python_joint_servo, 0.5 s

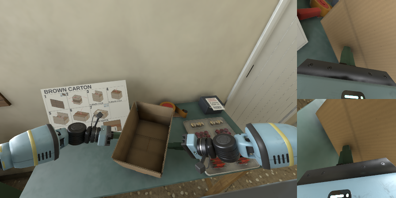R joints 92 65 -123 127 165 10 -18, 371 -149 120, 43 74 -51, 14 51 85, 0. L joints 75 40 -96 88 161 -34 108, 452 40 118, 1 -95 -31, -85 -17 50, 0. Torso joints 507. Base. Head -9 40. Camera 111 -12 621, 76 -11 -64, -15 -99 0
right.servo_j([1.598, 1.135, -2.144, 2.218, 2.880, 0.169, -0.306])
right.gripper.move(0.000)
left.servo_j([1.308, 0.704, -1.682, 1.541, 2.814, -0.598, 1.877])
left.gripper.move(0.000)
torso.move(0.507)
base.move(0.000, 0.000, 0.000)
head.move(-0.149, 0.701)

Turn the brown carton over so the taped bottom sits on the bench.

right.servo_j([1.519, 1.091, -2.092, 2.113, 2.880, 0.056, -0.177])
left.servo_j([1.353, 0.617, -1.763, 1.429, 2.813, -0.663, 2.019])
